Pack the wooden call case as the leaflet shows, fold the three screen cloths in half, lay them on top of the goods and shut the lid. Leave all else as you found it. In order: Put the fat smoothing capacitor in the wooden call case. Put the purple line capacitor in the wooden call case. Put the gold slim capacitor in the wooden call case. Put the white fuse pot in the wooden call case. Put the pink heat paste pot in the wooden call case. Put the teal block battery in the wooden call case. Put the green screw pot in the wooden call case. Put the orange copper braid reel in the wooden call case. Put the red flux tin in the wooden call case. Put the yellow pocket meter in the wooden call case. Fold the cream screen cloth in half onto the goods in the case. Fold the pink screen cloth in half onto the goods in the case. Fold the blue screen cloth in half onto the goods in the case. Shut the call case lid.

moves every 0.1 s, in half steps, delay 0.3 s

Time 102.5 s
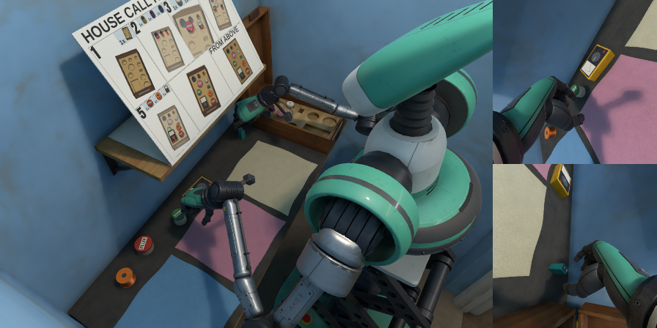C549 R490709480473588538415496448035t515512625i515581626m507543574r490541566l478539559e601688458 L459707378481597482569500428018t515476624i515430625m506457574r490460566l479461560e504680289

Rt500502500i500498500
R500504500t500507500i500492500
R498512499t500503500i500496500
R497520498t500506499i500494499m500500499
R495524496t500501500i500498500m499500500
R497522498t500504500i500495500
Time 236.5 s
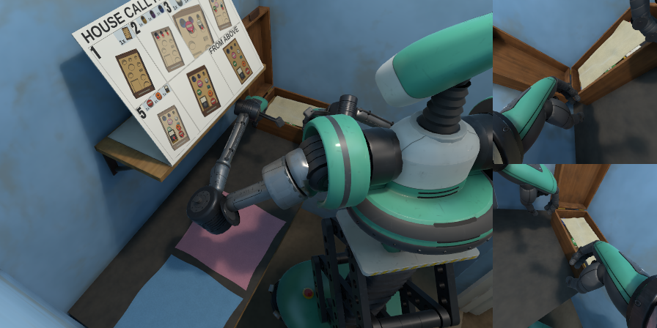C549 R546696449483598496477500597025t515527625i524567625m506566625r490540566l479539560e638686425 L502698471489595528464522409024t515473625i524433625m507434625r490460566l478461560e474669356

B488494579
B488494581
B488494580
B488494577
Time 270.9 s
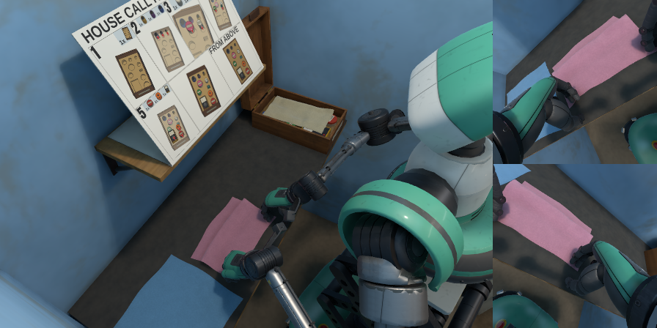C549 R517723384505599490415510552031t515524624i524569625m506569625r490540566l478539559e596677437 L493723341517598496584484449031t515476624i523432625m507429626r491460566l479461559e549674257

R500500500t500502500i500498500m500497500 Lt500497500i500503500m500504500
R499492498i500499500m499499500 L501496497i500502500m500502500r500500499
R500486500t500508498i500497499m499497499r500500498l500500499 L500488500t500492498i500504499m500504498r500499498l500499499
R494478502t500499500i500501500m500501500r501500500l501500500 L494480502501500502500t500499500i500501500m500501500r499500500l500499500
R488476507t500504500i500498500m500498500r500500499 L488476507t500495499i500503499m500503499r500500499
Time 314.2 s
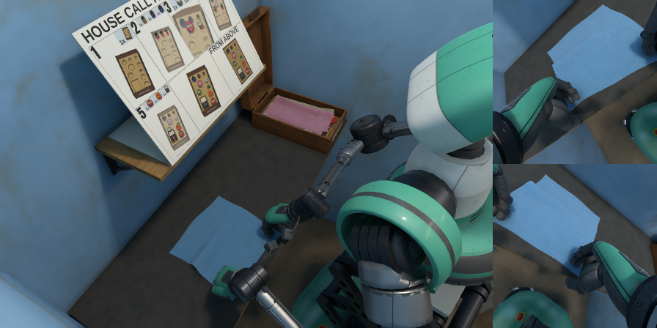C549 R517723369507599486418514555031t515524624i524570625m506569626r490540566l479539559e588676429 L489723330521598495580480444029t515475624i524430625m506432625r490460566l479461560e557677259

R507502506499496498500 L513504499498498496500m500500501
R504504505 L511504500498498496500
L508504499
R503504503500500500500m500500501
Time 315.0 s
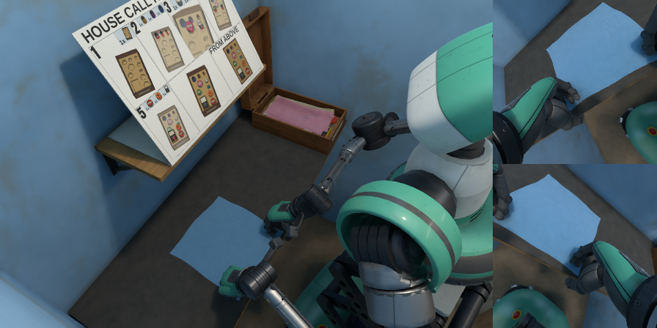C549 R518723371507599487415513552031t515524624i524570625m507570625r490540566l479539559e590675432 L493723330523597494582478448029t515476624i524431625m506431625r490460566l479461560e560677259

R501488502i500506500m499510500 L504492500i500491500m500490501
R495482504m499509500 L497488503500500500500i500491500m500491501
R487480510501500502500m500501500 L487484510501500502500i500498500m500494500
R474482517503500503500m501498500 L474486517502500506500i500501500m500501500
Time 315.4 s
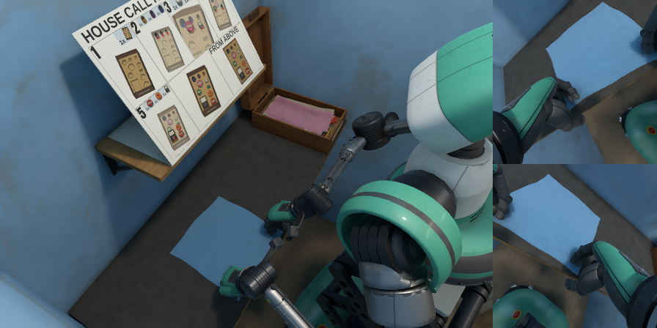C549 R519723371508599487415513552036t515521625i524572625m506572626r490540566l479539559e590675432 L493723330523597494582477448035t515478625i524429625m506429625r490460566l479461560e560677259

R463486526504502505500m501497500 L462490524505500507500i500503500
R453490532504502505500e486482503 L451494533506500509500m500503500
R443494540505502507500e486480503 L443496540507502512500m500502500
R438498545506502509500e486482502 L438498545508502514500
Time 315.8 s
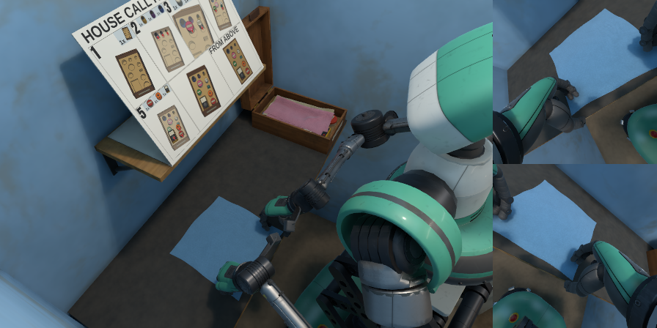C549 R515719374506599488415512552045t515517624i524576625m506578626r490540566l479539559e589674433 L489720333521598495583480448046t515482624i524422625m506421626r490460566l479461560e557678260

R437502543504502509500e487488499 L436502543510502513500
R439506542504502509500e487490494 L437504543509500511500
R445508540506504509500e488490492 L442506539506500510500
R456508531505502507500 L454506531506500510500
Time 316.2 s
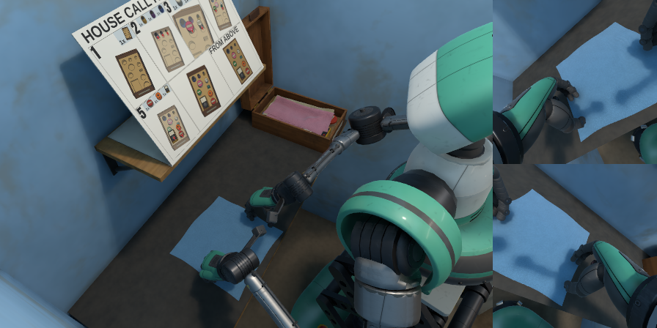C549 R505718381502600491416507554045t515517624i524576625m506577626r490540566l479539559e586670433 L479720340514599499583488446044t515483624i524424625m506423626r490460566l479461560e548682264

R468508522502502506500 L466506522506502509500
R478506515 L480504515
R489504509 L489502509502500504500
R494502502501500502500
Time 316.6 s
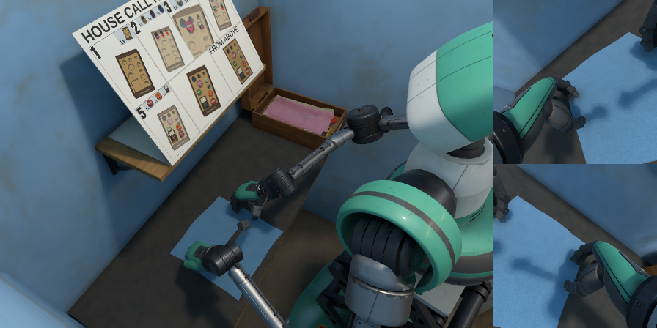C549 R492720389497600494416501555045t515517624i524576625m506577626r490540566l479539559e583668431 L466721349506600505584497445044t515483624i524424625m506424626r490460566l479461560e539684269

hold
R502498499
hold
R500500500
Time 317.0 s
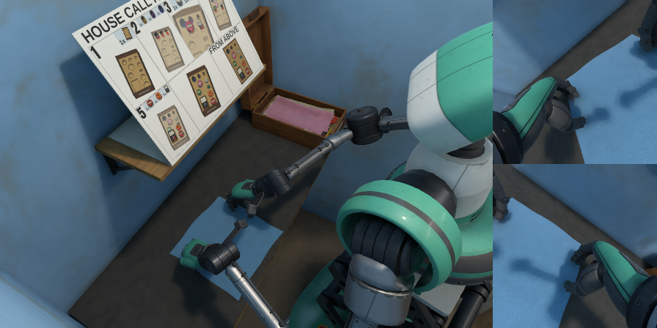C549 R489720391495600495417499556045t515517624i524576625m506577626r490540566l479539559e582668430 L463722350504600506583500445044t515483624i524424625m506424626r490460566l479461560e537685271

R500506500 L498502501
R500510500 L498506501
R498510501 L498508501
R498510501 L497510499
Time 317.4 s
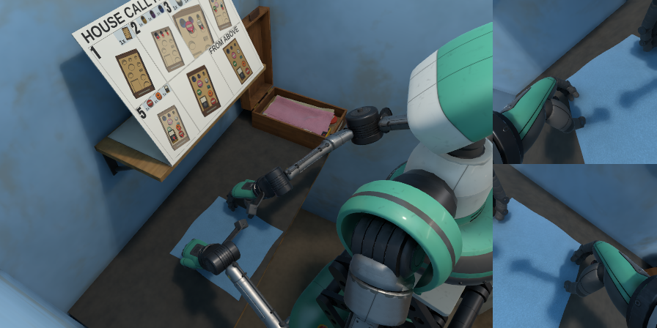C549 R489720391495600495417499556045t515517624i524576625m506577626r490540566l479539559e582668431 L463722350504600506584500445044t515483624i524424625m506424626r490460566l479461560e537685271

R498510501 L496508500
R498510501 L496506502501500502500
R500506500 L499504503
R500504500 L500504500
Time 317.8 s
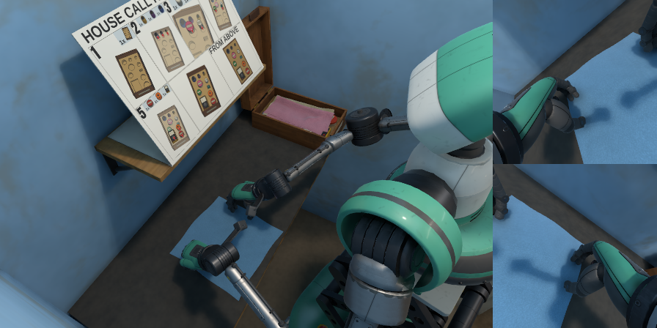C549 R489722391495600495417499556045t515517624i524576625m506577626r490540566l479539559e583669430 L463723350504600506584500445044t515483624i524424625m506424626r490460566l479461560e537685271

R503506501 L502504499
Rm500499500 L502506499
hold
R500506500 Lm501499500
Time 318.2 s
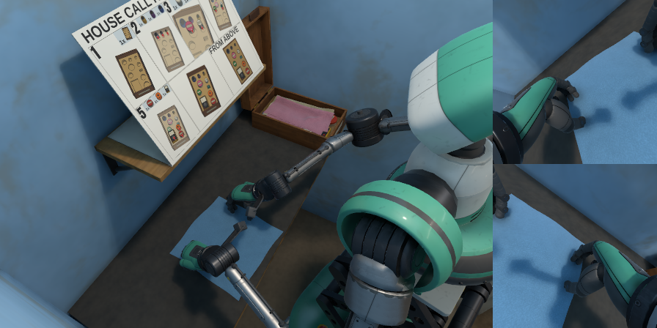C549 R489724391495600495417499556045t515517624i524576625m506577625r490540566l479539559e583669429 L462724351503600506584501445044t515483624i524424625m506424625r490460566l479461560e538686272

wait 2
R500508500t500502500i500498500m500498500 L500506500501502497500t500499500i500501500m500501500
R502510499499500498500t500507500i500495500m500493500 L501508502t500495500i500507500m500507500
Rt500510500m500490500 Li500510500m500510500
Rt500506500i500495500m500500501 Li500505500m500504500
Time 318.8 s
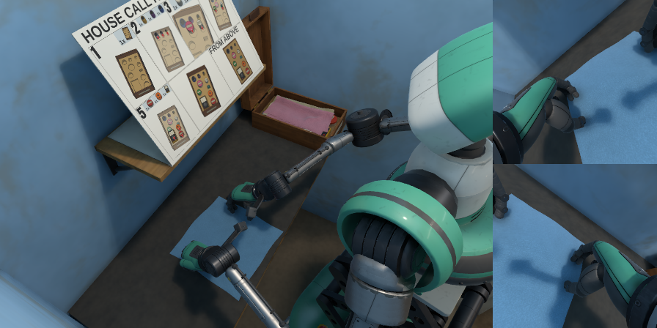C549 R489724391495600495417498556045t515517624i524576625m506577625r490540566l479539559e583669429 L462724350503600506584501445043t515482624i524424625m507424625r490460566l479461560e538686272

R502512499t500505500i500495500m500501500 L500510500t500494500i500504500m500498500
Rt500501500i500499500m500498500 L502510499498500496500t500499500i501500500m500501500
Rt500507498i500498499m500494499r500500499l500500499 Lt501493499i500503500m500504500r500500499l500500499
Rt501513496i499495498m500490498r500500497l500500497 Lt501486497i499506498m500509498r500500497l501500497
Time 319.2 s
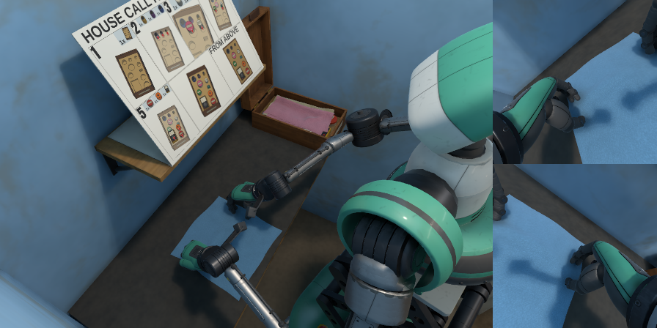C549 R489724392495600495417498556035t515523625i524571625m507576626r490540566l479539559e583669429 L462724351503600507583501444036t515481625i524432625m506428625r490460566l479461560e537686272

Rt501517495i499493498m499488497l501500497 Lt502481496i499508498m500510498
Rt501512497m499489498r500500497 Li499507498m500510498r500500497l501499497
Rr500500497l501501497 Lt500492498i499505499m499509499r500500497l501500497
Rt500503500i500498500m500492500r500500497 Lt500496499i500504500m499508499r500500497
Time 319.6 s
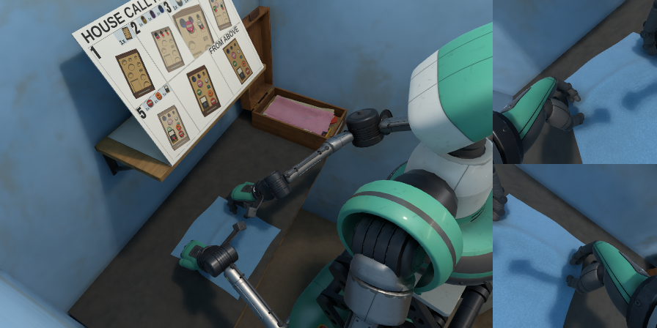C549 R489724392495600495417498556023t516533622i523565624m507575624r490540564l479539558e583669429 L462724351504600507583500444023t516471623i523437624m506429624r490460564l479461558e537686272

Rt499489504i501505502m500503502r500500504l500500504 Lt500499500r500500497l500500498
Rt499495502i501502501m500499501r499501503l500500504 Lt500502501i500501501m500503500r500500497l500500498
Rt499487503i501504502m500500502r500500502l500500502 Lt499505502i500500501m500502501l500500498
R500500500500500500500i500502501m500494502r500500502l500500502 L500500500500500500500t499505502i500499501r500499498l500499498
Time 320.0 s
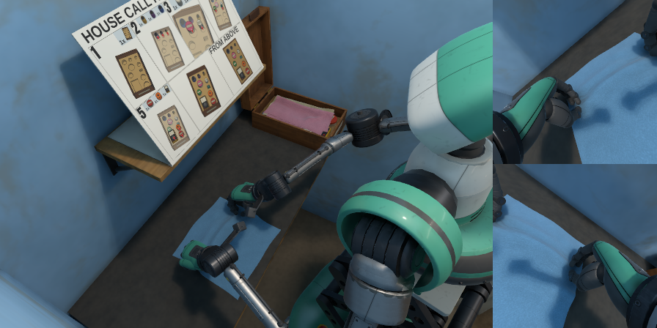C549 R489724392495600495417498555010t516541620i523561623m506570624r491540561l479540555e583669429 L462725351504600507583500444005t516460621i523443623m506437623r490460561l480461555e537686272

Rt499490502m500493502 Lt499503501l500499499
Rm500493501 Lt500500501i500501500m500502500r499498500l500499500
Rt500499500m500494500 Lt500499500m500502500r499498500l500499500
Rt500501500m500494499
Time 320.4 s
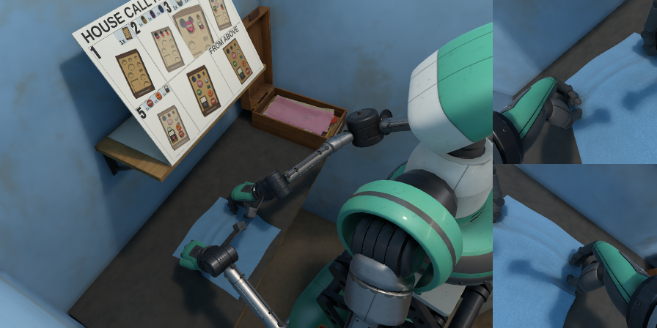C549 R489724392494600496417498555024t515529624i524566626m506570626r490540565l479539559e583669429 L462724351504600507583501444009t516465623i523443625m506438624r491460558l479460552e537686272

Ri500501500m500495499 Lt500499500i500501500m500503500
R501502497t500495500i500506500m500502499 L500498500t500503501i501497501m500499501r500500501l500500501
R501494497t500489500i500512500m500510499 L502492499t499513502i501485502m501489502r500500502l500500503
R502490499t500485500i500515500m500517499 L499486498t499523501i501478501m501480501r500502506l500501503
R498488501m500515499 L497486499t500522501i500477500m500481500r500501504l501502505
R496492502m500508500 L496490502t500514500
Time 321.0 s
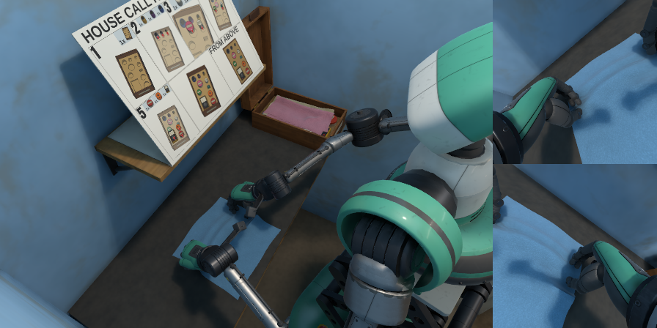C549 R488723392494600496417498555027t515526625i523568626m506567626r490540566l479539560e583669429 L462724351504600507583501444008t516465623i523444625m506438625r490458558l478459552e537686272

R494496502499500498500m500502500 L495494504r500500502l501501503
R493500505 L495498504r500500502
R493500505m500499500 L493500503r500500502l500500501
R493500505497500499500 L493500503r500500502l500500501
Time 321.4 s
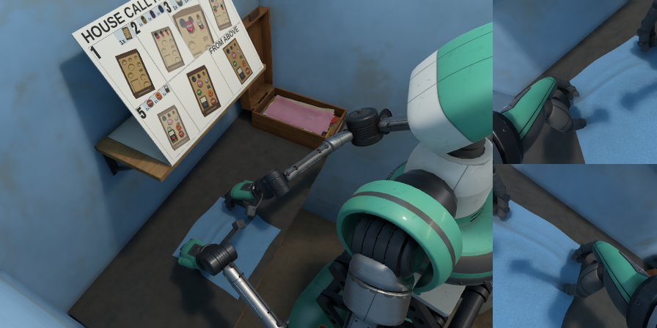C549 R488722392495600495417498555057t514511625i523583626m506584625r490540566l479539560e582669430 L462722351504600506583500444055t515488625i524418626m506418625r490459563l479461558e536685272

R494500502 L494500502
R494500502 L496500502
L496500502
hold
